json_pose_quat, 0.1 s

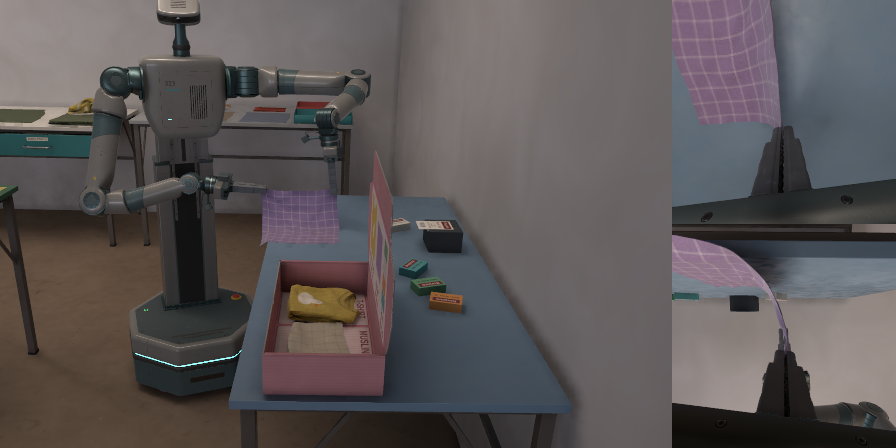R 410 213 130, 34 94 -7, -93 34 14, 2. L 496 449 128, 10 8 -99, -94 34 -6, 2. Base. Camera 2397 -294 752, -87 35 -34, 36 93 3
{"right": {"position": [0.410, 0.213, 0.130], "rotation": [0.529, -0.376, 0.626, 0.431], "gripper": 0.002}, "left": {"position": [0.496, 0.449, 0.128], "rotation": [0.061, -0.575, 0.816, 0.004], "gripper": 0.002}, "base": [0.000, 0.000, 0.000]}

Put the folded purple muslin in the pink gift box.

{"right": {"position": [0.423, 0.209, 0.126], "rotation": [0.519, -0.353, 0.636, 0.449], "gripper": 0.000}, "left": {"position": [0.510, 0.444, 0.125], "rotation": [0.041, -0.574, 0.817, 0.031], "gripper": 0.000}}
